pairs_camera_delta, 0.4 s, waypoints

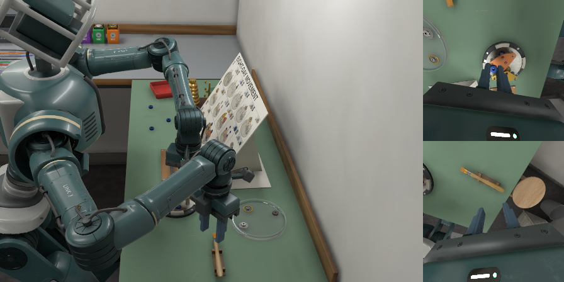R 2 208 1132, -5 83 55, 70 42 -57, 40. L -68 124 1361, -5 83 55, -96 -19 19, 15. Base. Camera 935, 5 -84 -55

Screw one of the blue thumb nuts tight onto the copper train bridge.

R: position x=+0 y=+0 z=+0 | L: position x=+2 y=+12 z=+4 rotation rx=-0.1 ry=+0.2 rz=-0.3 grip=-8 | base forward=+0 left=+0 turn_left=+0.0
